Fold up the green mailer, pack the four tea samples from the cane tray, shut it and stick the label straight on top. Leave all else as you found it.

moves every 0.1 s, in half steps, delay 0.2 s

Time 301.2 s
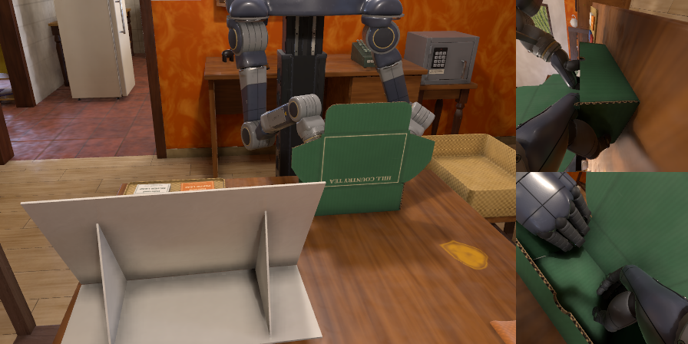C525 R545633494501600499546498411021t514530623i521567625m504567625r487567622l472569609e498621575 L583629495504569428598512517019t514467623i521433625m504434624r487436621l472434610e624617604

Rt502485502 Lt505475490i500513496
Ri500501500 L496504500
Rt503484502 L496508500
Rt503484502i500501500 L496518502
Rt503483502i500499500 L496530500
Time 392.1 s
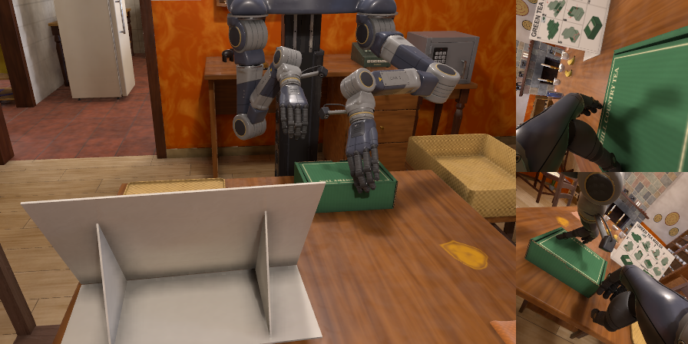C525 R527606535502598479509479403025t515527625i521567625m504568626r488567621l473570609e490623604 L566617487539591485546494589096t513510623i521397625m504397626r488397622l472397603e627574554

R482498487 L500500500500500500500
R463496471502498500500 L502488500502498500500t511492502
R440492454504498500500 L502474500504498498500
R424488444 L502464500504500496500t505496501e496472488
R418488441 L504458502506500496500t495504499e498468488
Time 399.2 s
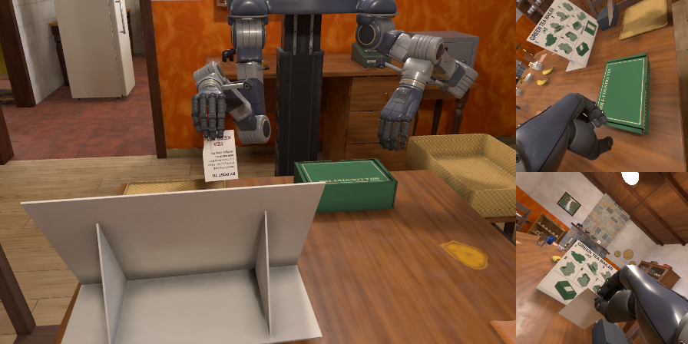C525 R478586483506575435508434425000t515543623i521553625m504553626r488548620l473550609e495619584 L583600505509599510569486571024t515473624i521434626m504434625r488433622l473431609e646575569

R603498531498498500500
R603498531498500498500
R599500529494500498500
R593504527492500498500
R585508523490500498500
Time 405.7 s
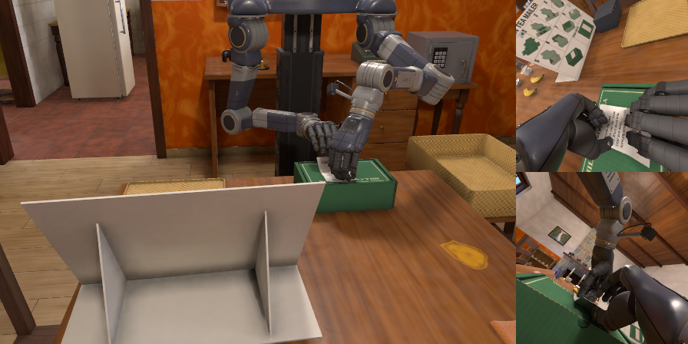C525 R546611508510550414506413450018t515528625i521562625m504561625r488562622l473564609e479621614 L551614491510599511567485573023t515473624i521436625m504434625r488433622l473431609e622575552

R499494518
R499494524t500505499 Li501480502
R499494530
R499496540504500500500t500505498 Li500483502
R504500552510500500500t500505498 Lm499490503
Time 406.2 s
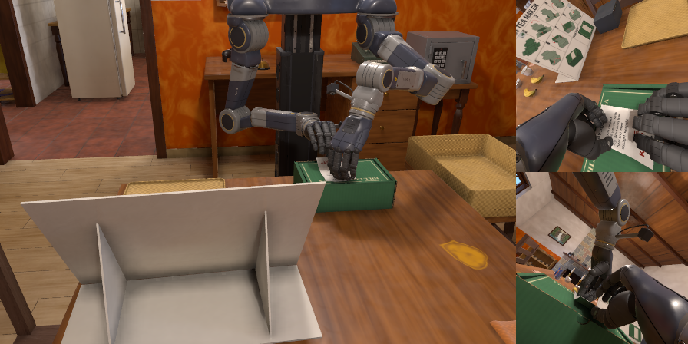C525 R546611511509550414506413450016t515530625i521562625m504561625r488562622l473564609e477621615 L550613490510599511567485573025t515473624i521433626m504434626r488433622l473431609e622574552

R508502562518498501500 Li500484502
R510508566524498503500t500502499 Li500484502
R507514544520502503500t500498501 Lm499492502
R505512524512502502500 Li500487501m499493502
R502506508506500500500 Lm500494501
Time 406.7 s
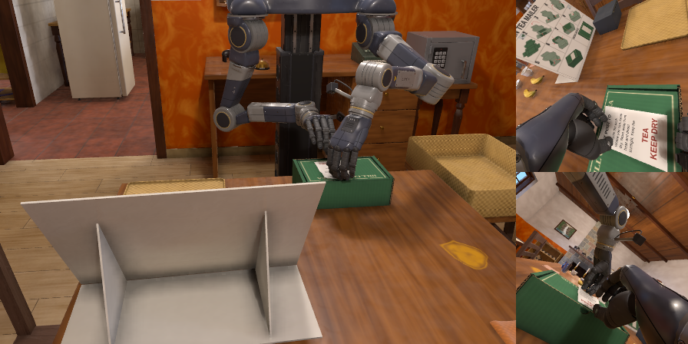C525 R547612525509560420507420441011t515535624i521562625m504561625r488562622l473564609e472619618 L550613491510599511567486573027t515473624i521431626m504431627r488433622l473431609e622575552

Li499488501m500495501
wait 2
Li499488502m500496502
Li499489502
R500500494
Lm500497501
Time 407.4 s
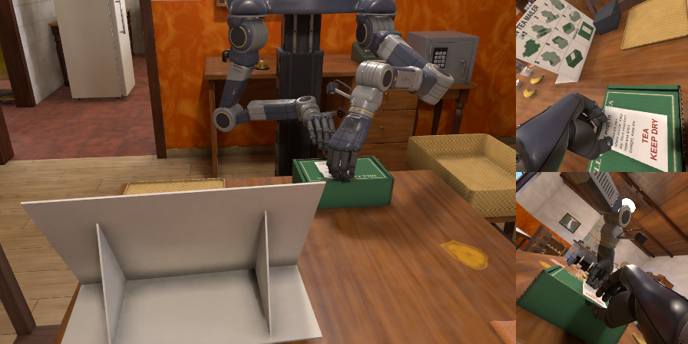C525 R547614528508564424507423436014t515532625i521562625m504561625r488562622l473564609e472619617 L550613491509599511567486573026t515473624i521432626m504432626r488433622l473431609e622575552

Li499489501
Li499490501m500497501
hold
R500502500 Lm500498501
R500510502 Li499490502
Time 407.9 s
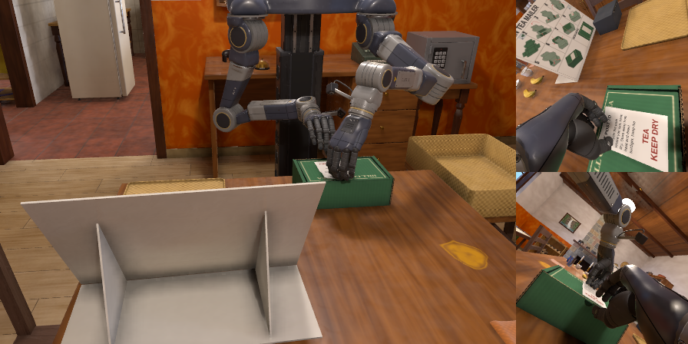C525 R547614528508564424507423436014t515532625i521562625m504561625r488562622l473564609e472619617 L550613491509599511567486573026t515473624i521432625m504432626r488433622l473431609e622575552

R500522504
R500540506e488496496 Lm500498501
R498554510500502500500 Li499491502
R498554506 L508524502
R500548500 L508522502m500499501
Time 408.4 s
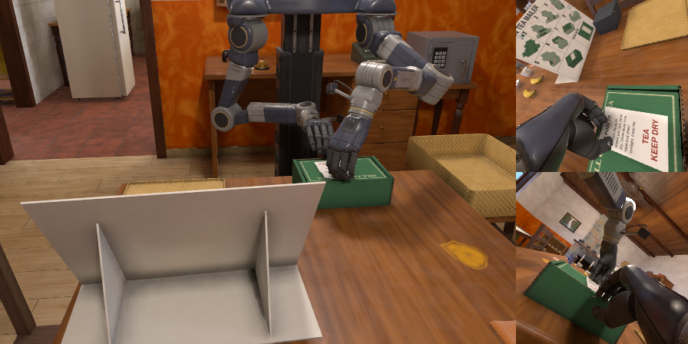C525 R547620529508564424507423436014t515532625i521562625m504561625r488562622l473564609e470619617 L550613491509599511567486573026t515473624i521433625m504432626r488433622l473431609e622575552

R502534492 L508520502
R501520484 L508518504
R501508484 L509518518
R500502490 L509516534i499492502e516506509
R500500496 L506518550m500501500e520508513
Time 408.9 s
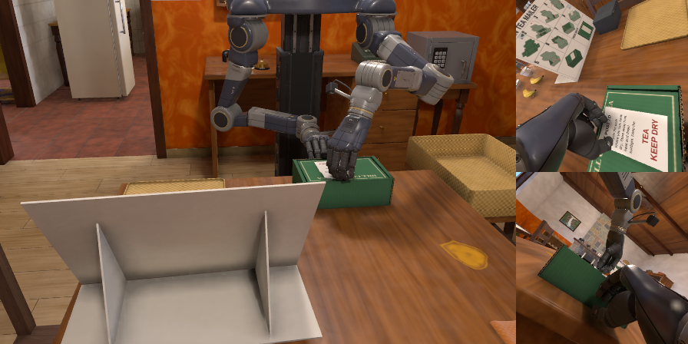C525 R547630527508564423506423436014t515532625i521562625m504561625r488562622l473564609e470619617 L550613491510599511567485573026t515473624i521432626m504432626r488433622l473431609e622575552

L502520562i501499501m501505499
Rm500505502 L498522572i501503500m502512497
Rm500508503 L496524576i501507498m505515497
R498504492m500510504 L495526578i501507498m508526496
Ri500503501m500513504 L493526580i501506498m511535496
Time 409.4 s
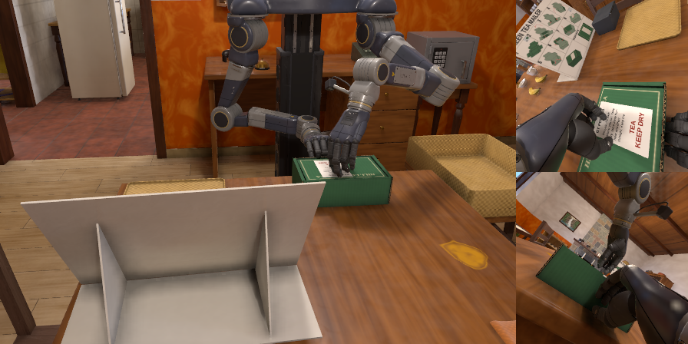C525 R548629528508563423506423437009t515532625i521559624m504554622r488561621l473564609e470619617 L552612501510599507565488575040t515473624i520426627m495410628r488433622l473431609e627577556

Ri501504502m500514505r499503501 L491524582m514546494e510512512
Ri500501501m500510503r500501500 L502506550m502516494
Ri500499500 L497490522m500497501
R500498498502500500500 L494476490i500498501m499490504
Rm500501500 L488476452502502498500i500499501m499490504
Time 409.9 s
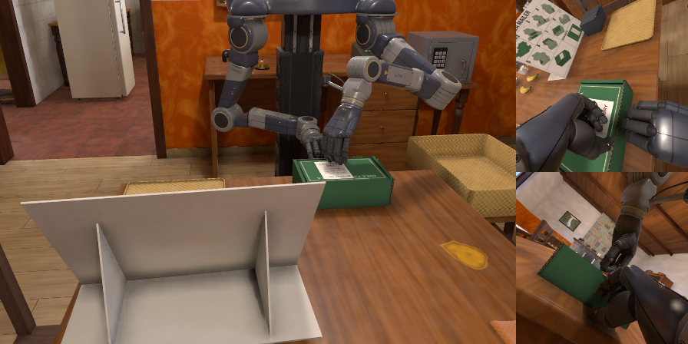C525 R547630527507564423506423436016t515532625i521562626m504565627r488562622l473564609e470619617 L550614516511599511566484573018t515473624i521435625m506446621r488433622l473431609e631580560

Rm500499500 L484486428
Rm500497499 L481496421
Rm500495498 L484502426m499499500e463478475
Rm500495498 L490514452
L495522478
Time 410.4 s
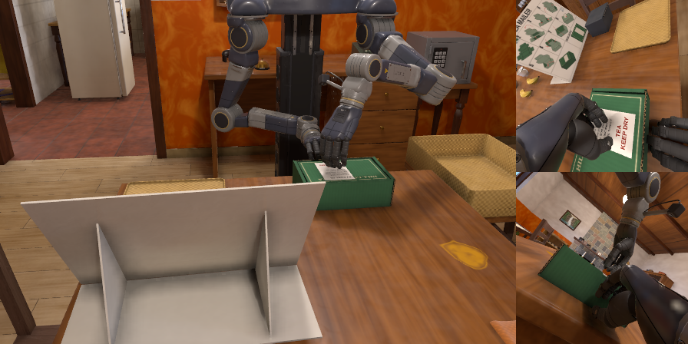C525 R547630526507564424506424436016t515532625i521561626m504567627r488562622l473564609e471619617 L547611502512598513567482572024t515473624i521433626m504435625r488433622l473431609e624575553

L498520492
L500514500
L500514514
L501512528
L497514544i500497500
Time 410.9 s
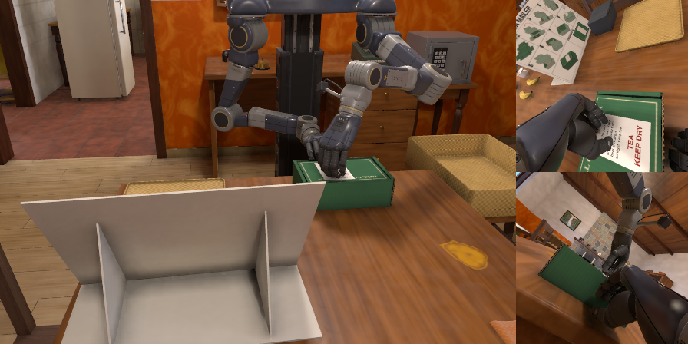C525 R547630527507564424506424436014t515532625i521561626m504562625r488562622l473564609e470619617 L545614495511599512567484573023t515473624i521436625m504434625r488433622l473431609e620574551

L498512554m501499501
L496512558i500496501e516512511
L496512558
L498512558m500498501
L498512556i501497501
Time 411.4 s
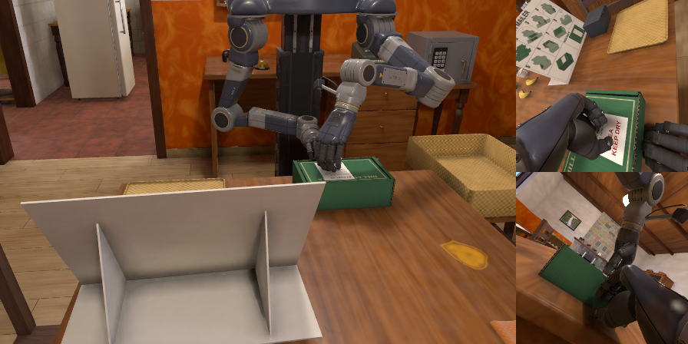C525 R547630526507564424506424436014t515532625i521561626m504562625r488562622l473564609e471619617 L544614506511599511567484573023t515473624i521434625m504435625r488433622l473431609e623577554

L498512550
L497512542
L499512526
hold
Lm500498501
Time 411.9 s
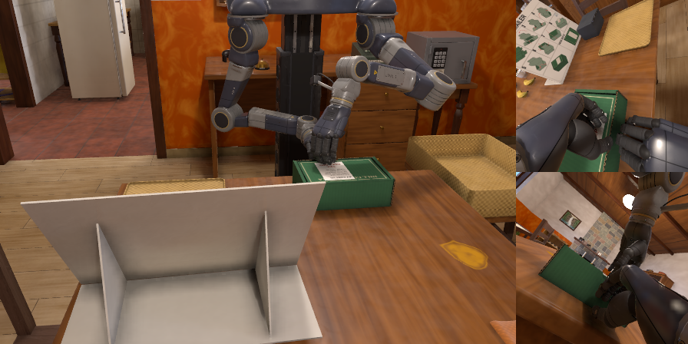C525 R547630526507564424506424436014t515532625i521561626m504562625r488562622l473564609e471619617 L543614517511599511567484573024t515473624i521434625m504434625r488433622l473431609e626580556

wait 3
R500498504
R500498506
hold
hold
R496496506t500498500i500502500m500502500r500502500l500502500 L502502508
R492492512502500500500t500489500i500511500m500510500r500509500l500509500 L504494506m499498501
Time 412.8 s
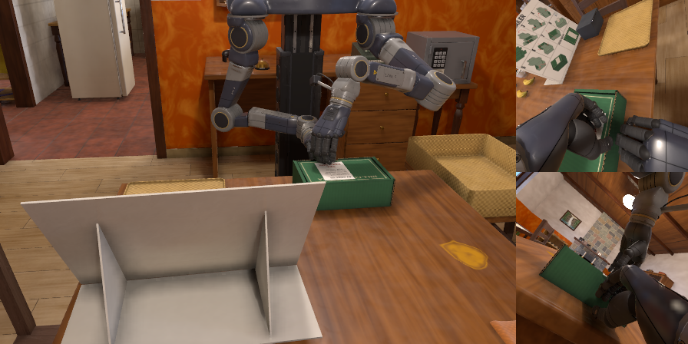C525 R547630527507564424506424436014t515532625i521561626m504562625r488562622l473564609e470619617 L543614517511599511567484573024t515473624i521433625m504434625r488433622l473431609e626580556

R487486522504498500500t500487500i500513500m500512500r500512500l500513500 L510476500i500499501e506482494
R477480527504498502500t500498500i500502500m500501500r500502500l500502500 L518458495500498500500t500504500i500497500m500496500r500496500l500496500e512474494
R463470519508496502500t500495500i500504500m500505500r500505500l500505500 L536454499498496502500t500512500i500490499m500488499r500490500l500487500
R450462508512492502500t500488500i500511500m500512500r500511500l500510500 L556462506496496504500t500517500i500485499m501484499r500483500l500485500
R436454492514490504500t500486500i500514500m500514500r500512500l500514500 L578470511494494504500r500488500
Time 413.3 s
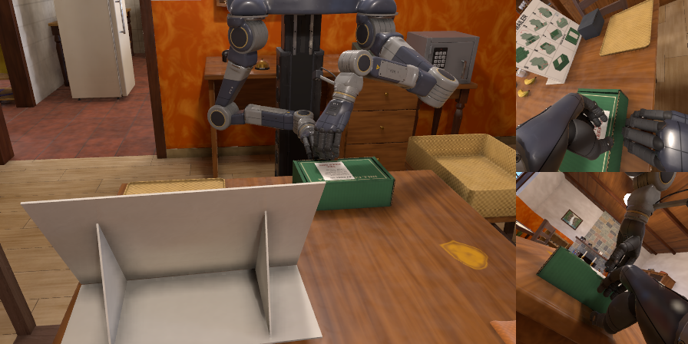C525 R544627531508566426507425434034t515522625i521572626m504571625r488572622l473574609e466617619 L546610516512599512566483573028t515474624i521431626m503431626r488432622l473430609e627577556

R427446482514488504500m500509500r500509500 L591474515494494504500r500492500e568508556
R427446478514488504500 L591478517494496504500l500497500e566508562
R429448480514488504500l500501500e472478513 L585480517494496504500e556512564
R433452482512488504500r500501500e468482495 L581482515494496504500e546514565
R439456482512490504500e463484483 L576482514496496504500e540512563
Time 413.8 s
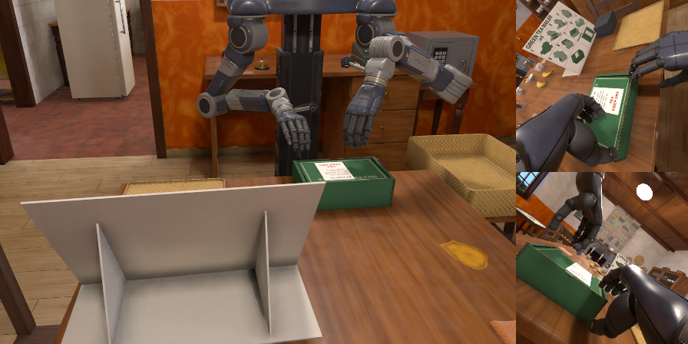C525 R527615529512576436516435426059t515510625i521584626m504584625r488584622l473586609e456610630 L566601519507600507563490577060t515490624i521416625m504415625r488415622l473415609e643578568

R439458482512490502500e459482471 L574482512496496504500e534510561
R441458484512490502500e449476464 L572484514496496504500e528510559
R441458484512492504500e441464458 L570484514496496504500e524510557
R454464485510494502500 L556484510496496502500
R468474491506496500500 L540490507496496502500
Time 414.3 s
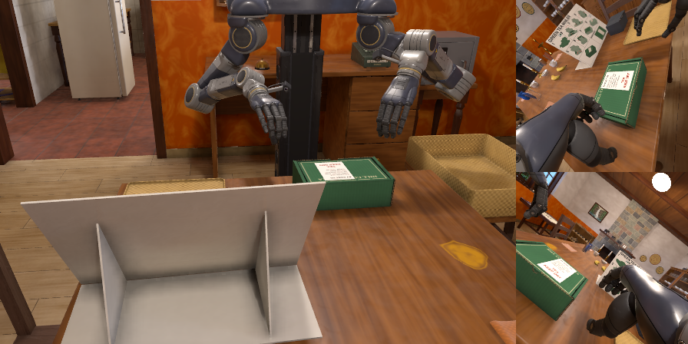C525 R510603524516584448526445420059t515509625i521584626m504584625r488585622l473587609e444604624 L588596522502600502560497580060t515491624i521416625m504415625r488415622l473413609e654582586

R480486495502498500500 L522496505
hold
L500498502
R500500502500500500500
hold
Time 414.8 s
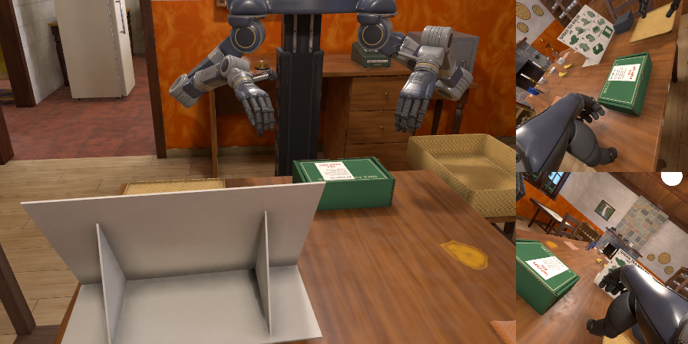C525 R502597521517587453530450419059t515509625i521584626m504584625r488585622l473587609e435596619 L597594524500600500558501581060t515491624i521416625m504415625r488415622l473413609e656584594

hold
hold
hold
hold
hold
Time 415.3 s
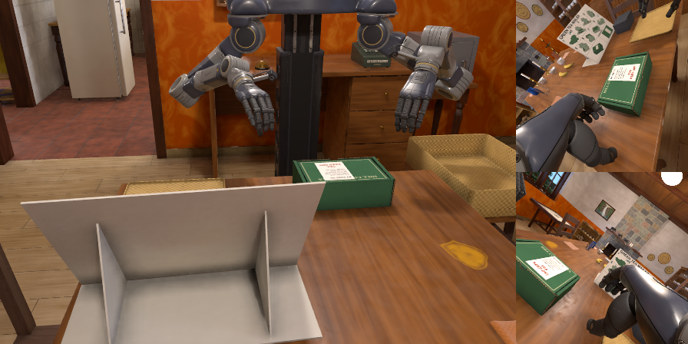C525 R502597521517587453530450419059t515509625i521584626m504584625r488585622l473587609e435596619 L597594524500600500558500581060t515491624i521416625m504415625r488415622l473413609e656584594

hold
hold
hold
hold
hold
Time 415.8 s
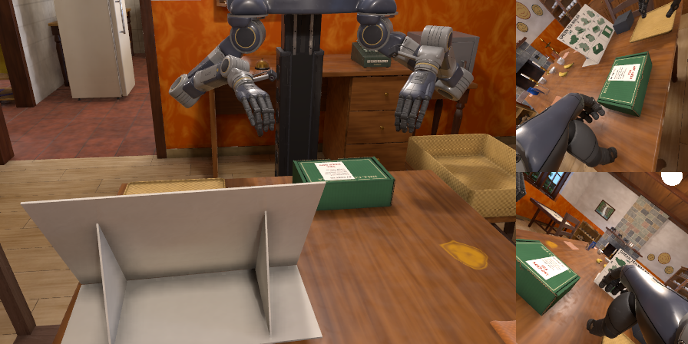C525 R502597521517587453530450419059t515509625i521584626m504584625r488585622l473587609e435596619 L597594524500600500558500581060t515491624i521416625m504415625r488415622l473413609e656584594

done
